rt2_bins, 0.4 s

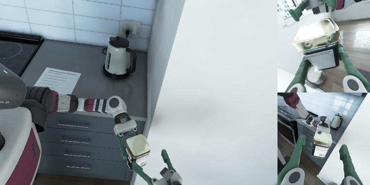R 473 94 1141, -47 86 -21, 88 48 0, 100. L 428 176 1052, 45 -83 -31, -88 -48 0, 73. Camera 357 -281 1807, 7 72 -69, 99 3 13

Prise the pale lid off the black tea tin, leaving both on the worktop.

0 113 158 107 128 128 133 0 128 128 128 128 128 128 92
